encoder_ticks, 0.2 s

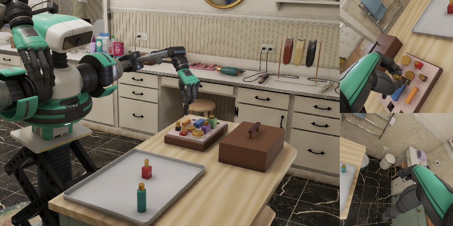R joints 134 62 -70 90 -98 111 -145, 464 -354 429, 0 0 -100, 98 -21 0, 96, tips 15 -12 123, 21 106 124, 4 106 125, -13 107 122, -28 104 102. L joints 104 112 -76 125 102 -68 -4, 381 406 172, 1 -1 -100, -95 31 -1, 8, tips 15 -36 124, 24 -57 124, 6 -60 125, -10 -43 56, -22 -42 51. Torso joints 211. Base. Camera 1370 -953 691, -59 74 -32, 78 63 1
3569,2752,1247,3069,933,3311,397,96,15,-12,123,21,106,124,4,106,125,-13,107,122,-28,104,102,3229,3320,1184,3469,3211,1270,2000,8,15,-36,124,24,-57,124,6,-60,125,-10,-43,56,-22,-42,51,211,0,0,2048

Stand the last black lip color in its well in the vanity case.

3568,2752,1247,3069,933,3310,397,96,15,-12,123,21,106,124,4,106,125,-13,107,122,-28,104,102,3230,3370,1158,3397,3252,1265,1868,0,15,-54,116,22,-50,121,5,-48,120,-11,-43,56,-21,-41,51,211,0,0,2048
